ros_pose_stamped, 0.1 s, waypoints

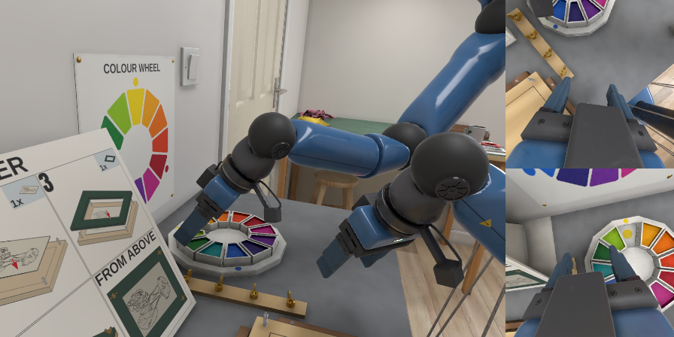R 699 39 880, 56 -15 -82, -26 -96 0, 70. L 448 142 894, 25 -47 -84, -89 -47 0, 70. Base. Camera 606 625 1182, -1 -95 -30, -100 -2 7
right_pose: {position: {x: 0.6993, y: 0.0394, z: 0.8801}, orientation: {x: 0.945, y: -0.126, z: 0.300, w: 0.041}}
right_gripper: {position: 0.0701}
left_pose: {position: {x: 0.4482, y: 0.1422, z: 0.8945}, orientation: {x: 0.822, y: -0.497, z: 0.240, w: 0.144}}
left_gripper: {position: 0.0702}
base: {forward: 0.0000, left: 0.0000, turn_left: 0.000}

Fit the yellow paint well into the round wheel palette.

right_pose: {position: {x: 0.6990, y: 0.0392, z: 0.8807}, orientation: {x: 0.945, y: -0.122, z: 0.303, w: 0.037}}
left_pose: {position: {x: 0.4486, y: 0.1424, z: 0.8949}, orientation: {x: 0.820, y: -0.499, z: 0.241, w: 0.144}}
base: {forward: -0.0034, left: -0.0068, turn_left: -0.056}
